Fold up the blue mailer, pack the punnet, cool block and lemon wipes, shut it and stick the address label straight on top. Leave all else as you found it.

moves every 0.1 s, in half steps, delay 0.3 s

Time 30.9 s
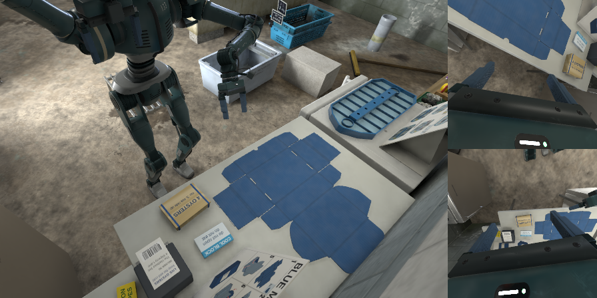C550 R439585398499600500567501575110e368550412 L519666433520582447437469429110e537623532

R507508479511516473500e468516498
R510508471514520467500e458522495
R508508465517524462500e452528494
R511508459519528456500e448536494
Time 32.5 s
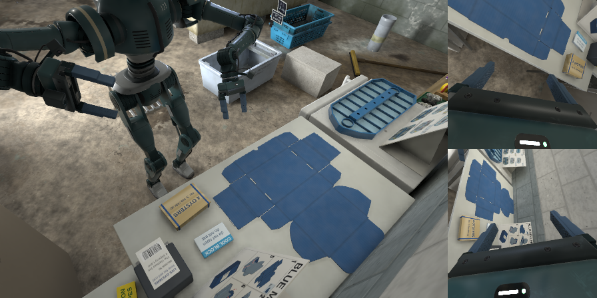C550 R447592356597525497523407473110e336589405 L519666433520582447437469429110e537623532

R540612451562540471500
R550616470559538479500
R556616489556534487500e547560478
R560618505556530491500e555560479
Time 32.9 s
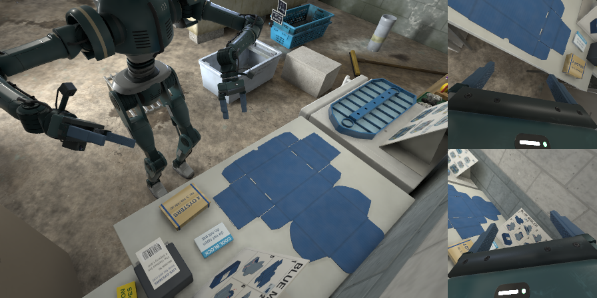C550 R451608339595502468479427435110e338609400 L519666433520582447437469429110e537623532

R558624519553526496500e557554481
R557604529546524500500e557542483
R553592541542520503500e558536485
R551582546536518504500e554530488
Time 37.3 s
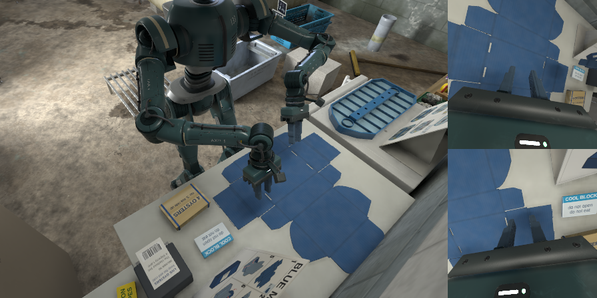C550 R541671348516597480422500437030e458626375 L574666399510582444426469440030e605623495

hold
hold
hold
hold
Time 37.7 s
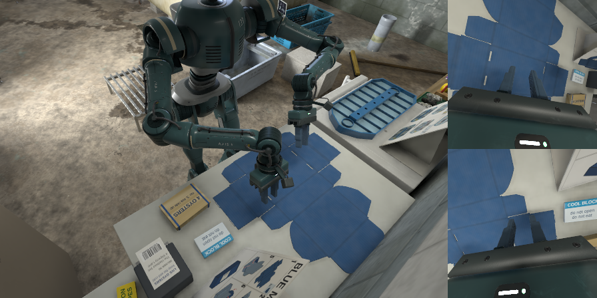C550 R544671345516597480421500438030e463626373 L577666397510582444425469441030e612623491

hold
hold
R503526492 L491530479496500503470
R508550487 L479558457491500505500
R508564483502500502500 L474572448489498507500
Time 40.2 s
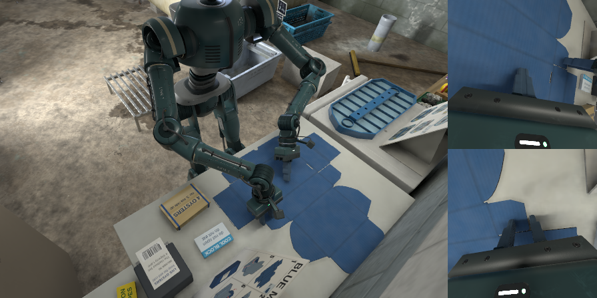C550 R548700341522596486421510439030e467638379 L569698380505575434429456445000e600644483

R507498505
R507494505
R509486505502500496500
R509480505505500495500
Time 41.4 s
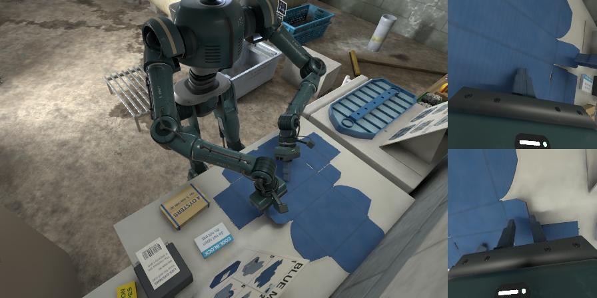C550 R551690343529595491422518440031e466636377 L569698380505575434429456445000e600643483

R489544491505500495500
R500534500
R509520507
R515506510502500496500
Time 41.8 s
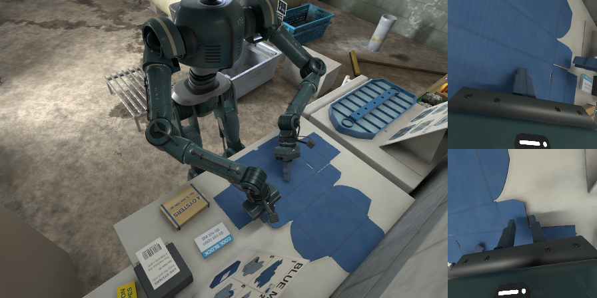C550 R547695341535593497424527442030e462639378 L569698380505575434429456445000e600643483

R515494508507500491500
R511486505512500485500
R511478507515500480500e484500498
R513474510517500478500
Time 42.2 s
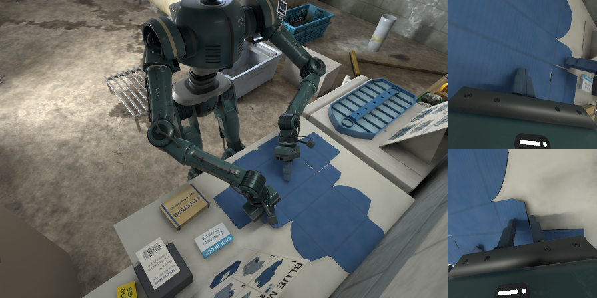C550 R549698342538592499424530442030e463641379 L569698380505575434429456445000e600643483

R520470517514498482500
R528472520
R535472524498500502500
R537474527490500513500
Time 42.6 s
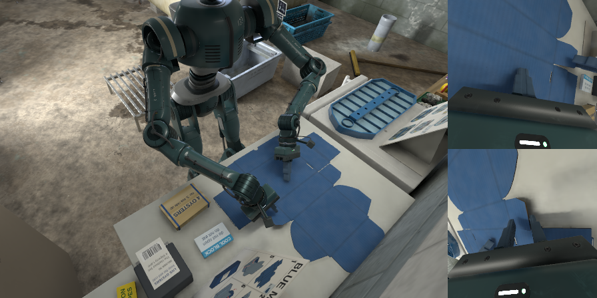C550 R550694343550586508429546446030e460641379 L570698380505575434429456445000e600643483

R535484526483500524500
R531492524476500531500
R530496522474500535500
R530498520476500533500
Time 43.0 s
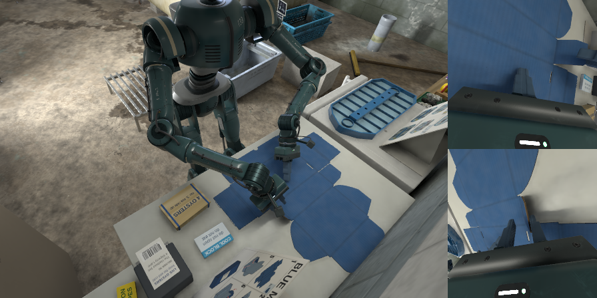C550 R557688349546588505428541444030e463639378 L570698380505575434429456445000e600643483

R532502520478500530500
R532508520481500524500
R532516522488500515500
R531522524
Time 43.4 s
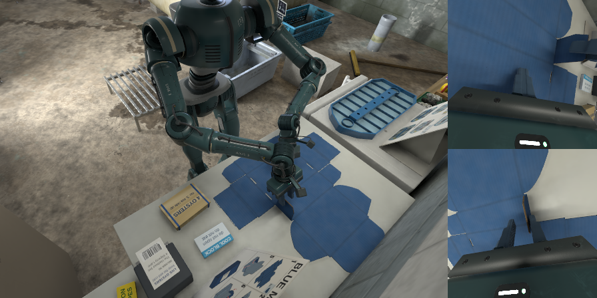C550 R564687354524596488421512439030e477634380 L570698380505575434429456445000e600643483

R528530522
R524538517500500500500
R519544512
R513544508
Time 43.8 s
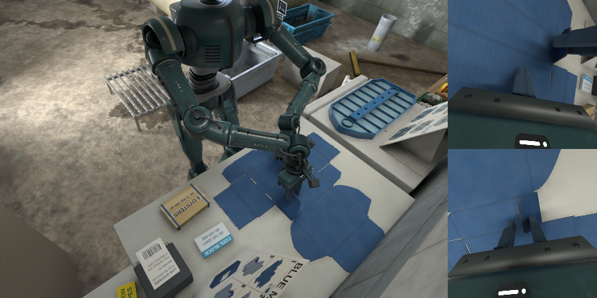C550 R570690359515597481421500439030e489632385 L570698380505575434429456445000e600643483

R506528503
hold
hold
R498480498
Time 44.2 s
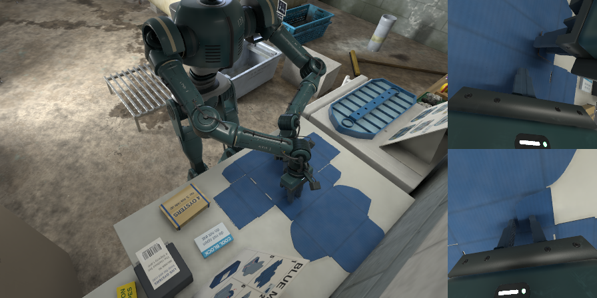C550 R574698361514597481421500439030e494635389 L570698380505575434429456445000e600643483

R492452497
R476430497504500497500
R456428499506500497500e441476455
R439432505508502497500
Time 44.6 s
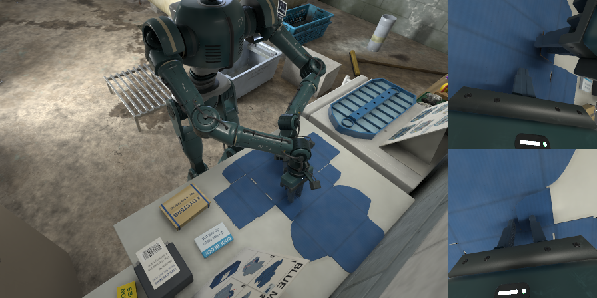C550 R574695361514597481421500439030e494635389 L570698380505575434429456445000e600643483

R430440514511508495500
R425460533513522494500 L491512505509504507500
R423486553513538492500 L486512512517510512500
R425502567511548491500 L481514520520512517500
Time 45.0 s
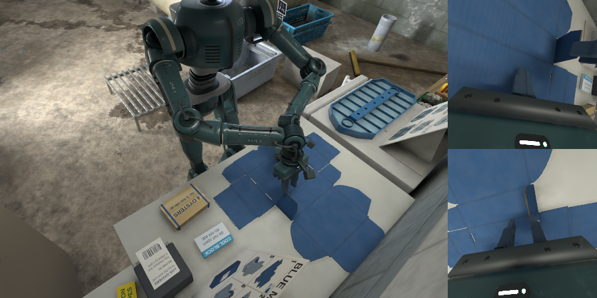C550 R564680362517597485420504440030e482630381 L570698380505575434429456445000e601644483

R427510572509550493500 L483516524522510517500
R427512574509552493500 L483516524524510515500
R427514574511552493500 L483516524522512515500
R429514572511554491500 L481516524522512515500
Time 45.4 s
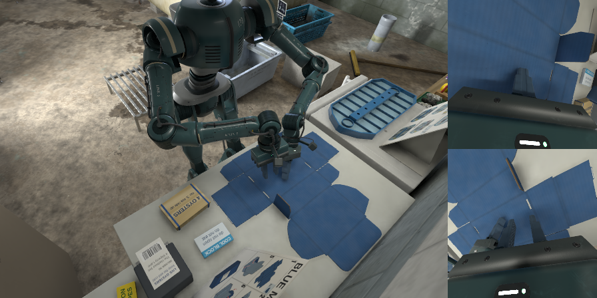C550 R548677373520597487407514465030e465633376 L567698382494581441429455445000e602641482

R432514574509554491500 L481516526524512515500
R440520579508556487500 L481516526524512517500
R454526581502558480500 L481516526522512515500
R474532583495560473500 L486514518515508510500
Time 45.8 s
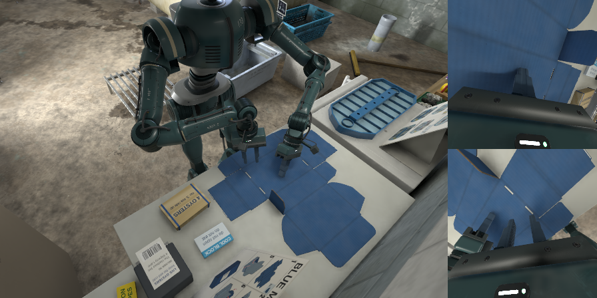C550 R532679389521597485402521503030e451640377 L564699386482587454430456445000e602638481

R490538585492562469500
R502540585488560464500
R507540577486556464500 L497514508
R505546555489542472500
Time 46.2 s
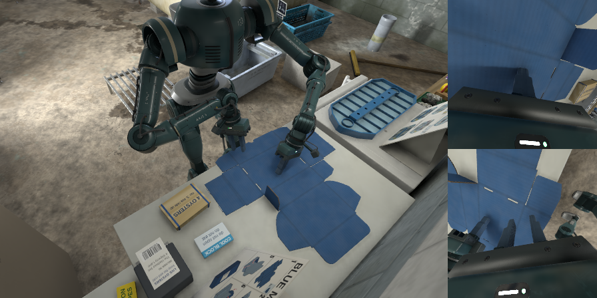C550 R524685406529592474418537543030e445649382 L562699389472589464430455444000e601637479

R505548529494522485500
R503534510497510494500
hold
R500502498
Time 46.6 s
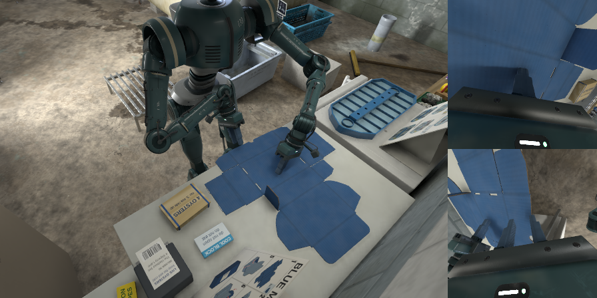C550 R524694420535583456447556564030e450665395 L562699389471589464430455444000e601638479

hold
hold
hold
R511498505500508500500 L497512506
R521498511500516500500
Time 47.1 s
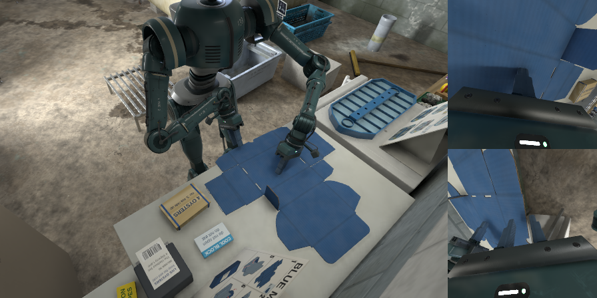C550 R524697421536582455450558564030e450667398 L562699389471589464430455444000e601638479

R522516503 L497510506
R515532490500504500500
R510526483
R510508483
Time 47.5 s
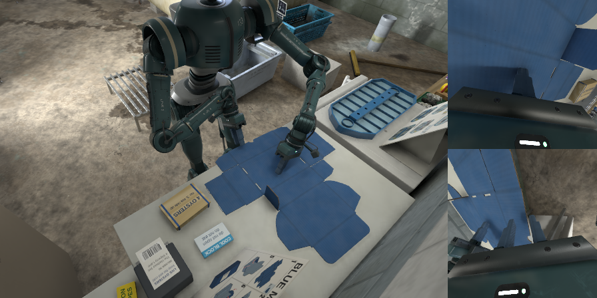C550 R527697423532582452454558568030e454669400 L562699389471589464430455444000e601638479

R510492487
R507484491
R505478493
R507474491500500500500
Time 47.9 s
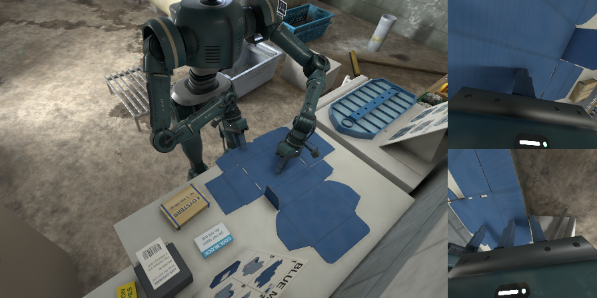C550 R530701419532582452455558568030e454669400 L562699389471589465430455444000e601637479

R510466487502502502500
R514460482506500503500
R522460472508500503500
R526462465509500505500
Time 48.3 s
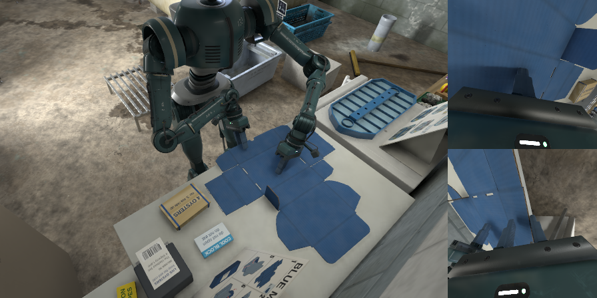C550 R530696419531583453454556569031e455669400 L562699389472589464430455444000e601637479

R529468459509502505500e523476479 L493514509
R527476457509500505500
R530480455506500503500
R532484452
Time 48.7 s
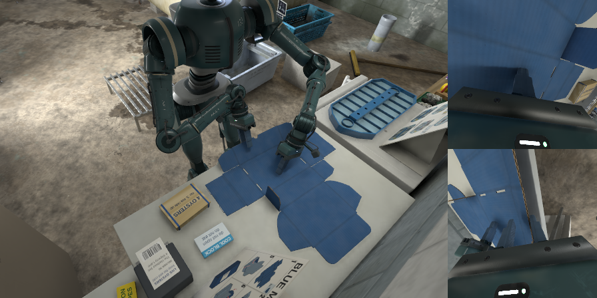C550 R533689414527587459451549572031e459666397 L562699389472589464430455444000e601637479

R534494450
R533506448496500498500
R530518451
R525526457
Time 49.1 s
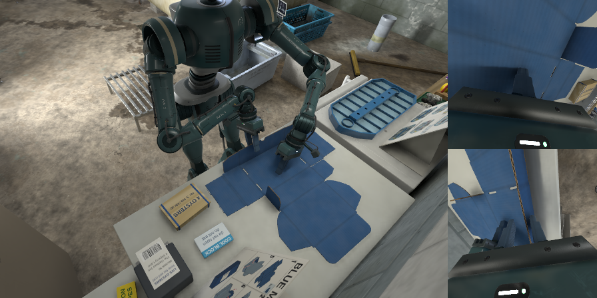C550 R539685405525589463451545574031e463662393 L562699389472589464430455444000e601637479

R516520472
hold
hold
R500502496498502500500
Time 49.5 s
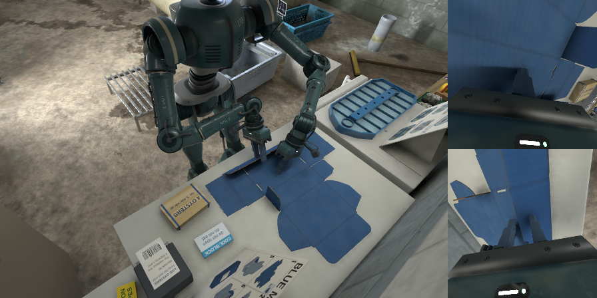C550 R545688396526589462451546574030e464660392 L562699389472589464430455444000e601637479

hold
hold
R487474510498494500500
R469446526500486502470
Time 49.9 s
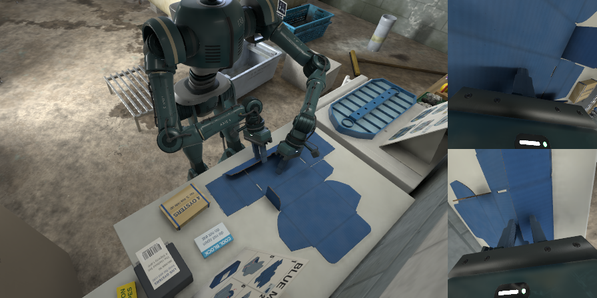C550 R545689396526589462451546574030e464660392 L562699389472589464430455444000e601637479

R452438530499470508500
R442446527498452514500e463456459 L495512505
R440466515496436520500e446440449 L502512498504502500500
R441484505495426522500e435442458 L507512491502504500500
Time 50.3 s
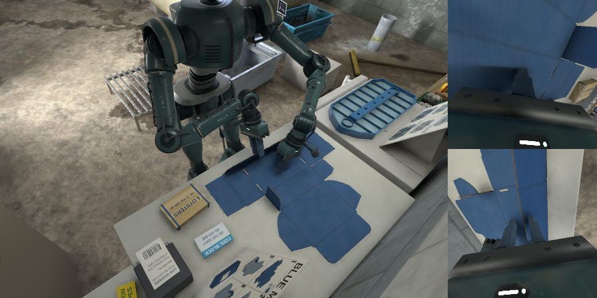C550 R541681400528589464445546570022e463659391 L562699389472589464430455444000e601637479

R444498497495420524500 L512510483
R449504490493418523500 L516510482502504498500
R454508482491416521500 L516510482
R457514477490416517500 L518512482500502498500
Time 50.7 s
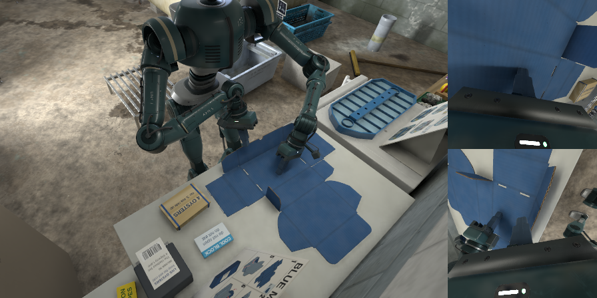C550 R528675403530592474414538533000e452648382 L562699388470589465429455445000e601637478

R462520467490416513500e423468503 L518512482500502498500
R468522464491420509500e431472508 L518512482500504498500
R481516474494450503500e459482507 L518512482
R495508489496482501500 L516512484500502500500
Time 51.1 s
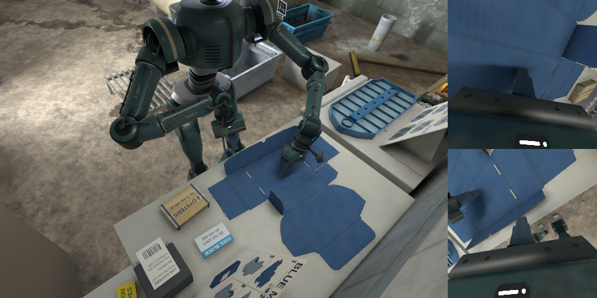C550 R519677399530595486407525473000e436639378 L565699384470589466428456446000e599637475

L518512482500502500500
L518512482500502498500
L518514482
hold
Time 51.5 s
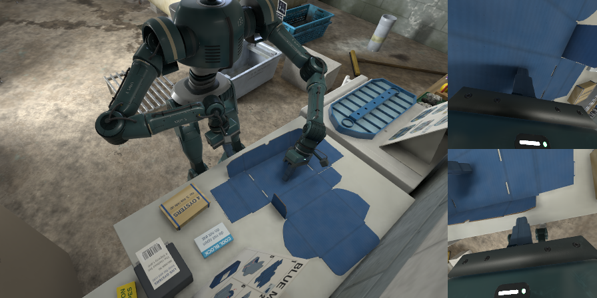C550 R515680395530595491419521445000e427635379 L567699381468589468427455448000e597637472

hold
hold
hold
hold
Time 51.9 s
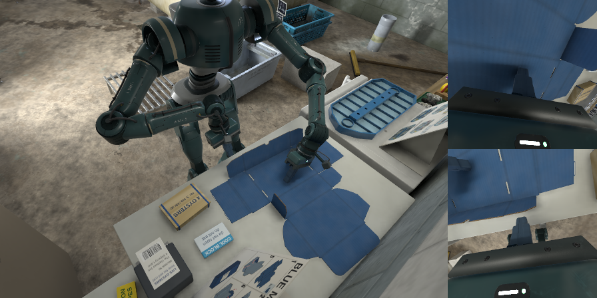C550 R515680395530595491419521445000e427635379 L568699380468589469427455449000e595637470

R502502496
hold
R502502496 L511512495
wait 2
R501524494
R501546492498502498500
R501556492
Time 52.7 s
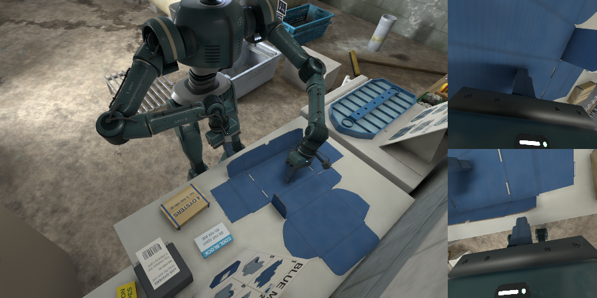C550 R515680394530595491419521445000e427635379 L569699379468589468427455449000e595637470

R503554492498504498500
R503556494
R503552490498502498500
R511530475500502496500
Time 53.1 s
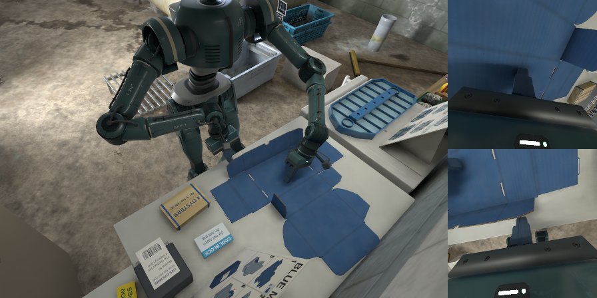C550 R515688393531594489418521446000e426637381 L569699379468589468427455449000e595637470

R521506458505502493500
R530490455507500491500
R533484458511498493500
R538482468512498497500
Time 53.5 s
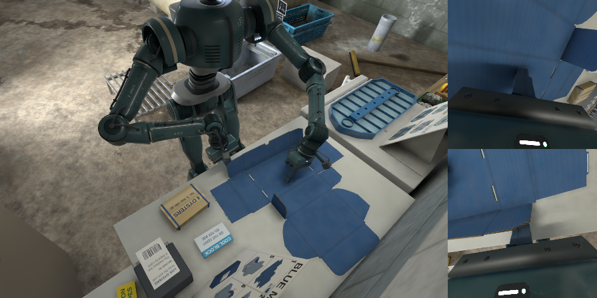C550 R517697390533594489418523448000e425641383 L569699379468589468427455449000e595637470

R543480477512498501500
R548484488511496505500
R549486494507496507500
R548490506503498510500
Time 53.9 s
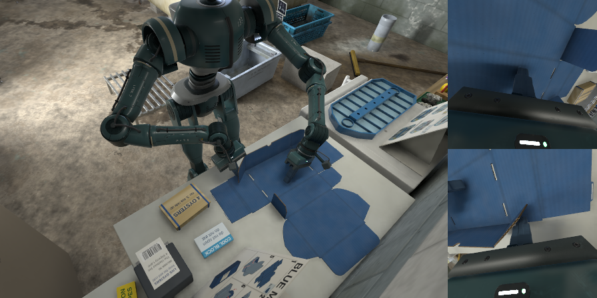C550 R524693383537593497419530449000e428639381 L569699379468589468427455449000e595637471

R547496514498498516500
R544502521492498519500
R541504525487500521500
R532508532484502518500
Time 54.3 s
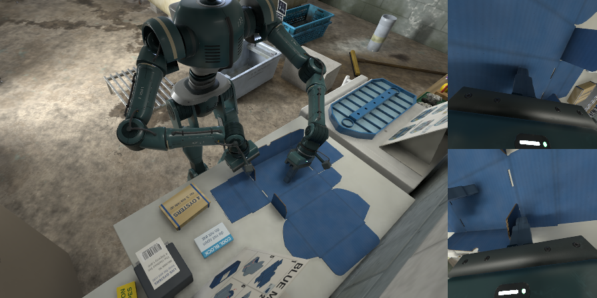C550 R534690383530595502419527448000e441640378 L569699379468589468427455449000e595637470

R524512537482502516500
R513516544484500514500
R505516541488500513500
R501512526
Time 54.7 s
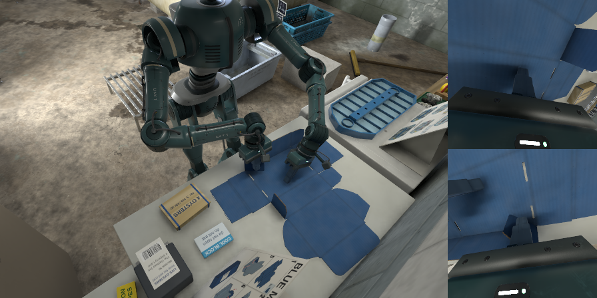C550 R541691389517598492416510447000e458641378 L569699379468589468427455449000e595637470

hold
hold
hold
hold
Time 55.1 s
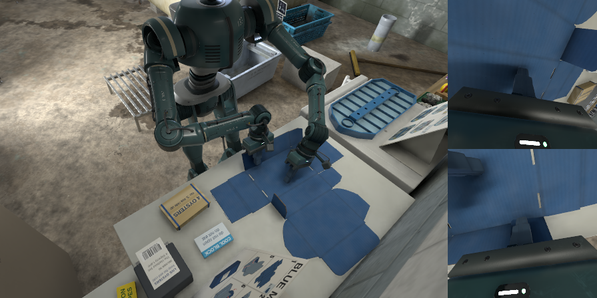C550 R542694396510598485416500446000e466643380 L569699379468589468427455449000e595637470

R514498484502500496500
R526494469503500492500
R533492464501500488500
R534492466500500486500
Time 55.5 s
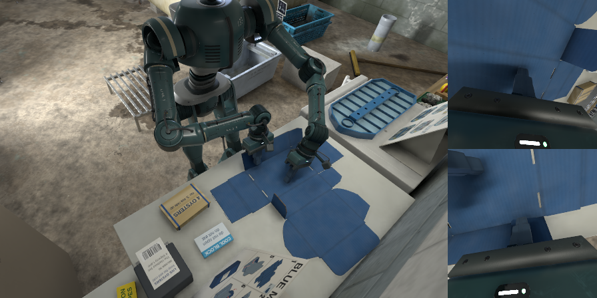C550 R542694396510598485416501446000e466643380 L569699379468589468427455449000e595637470

R536494472500502486500
R537498478498502484500 L512506499499500496500
R536502486498502484500 L524478517499500490500
R534504488496502483500 L537448541500498484500
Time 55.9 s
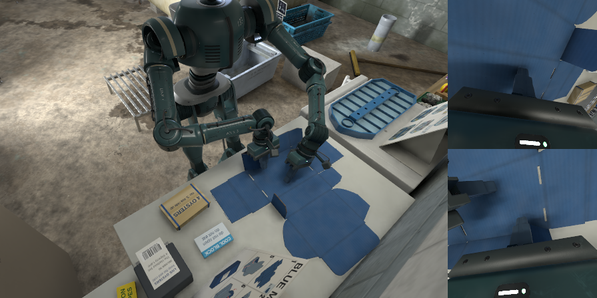C550 R549691389519597486416509447000e466642380 L569699379468589468427455449000e595637470

R535502492496502483500 L535424557498498484500e560448554
R533502494496504481500 L530424564498500484500
R533502494496504481500 L529436572500500486500
R533504494494502483500 L528450582501500488500
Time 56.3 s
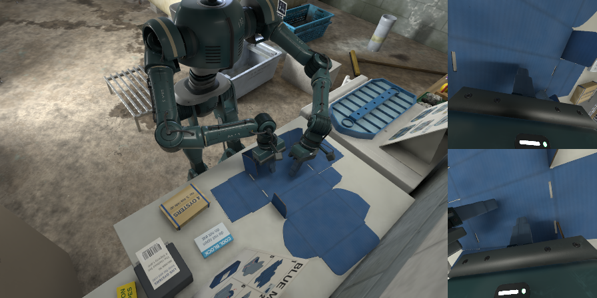C550 R557692386530594484417518448000e467643380 L574692385475591467424461448000e600634475

R533500494494502483500 L527460590501498488500
R533502494496504481500 L525466596499498488500
R533504492496504481500 L520476599501498490500
R533508492496502483500 L516484601503500490500
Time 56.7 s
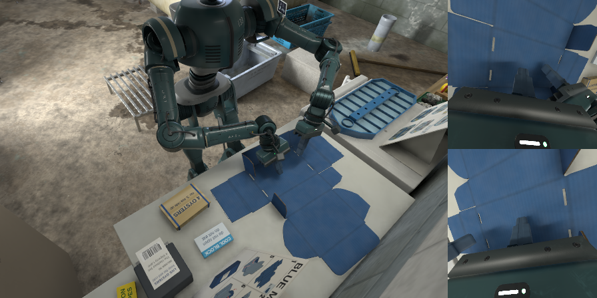C550 R564692385541589480418526449000e467645382 L580679401485593467420469448000e611625489

R527516495496502485500 L508498600503500492500
R516528498497502490500 L496512598503500494500e508490582
R506532499 L488522601502500496500e502494583
R500528498 L487524593502500496500e497496574
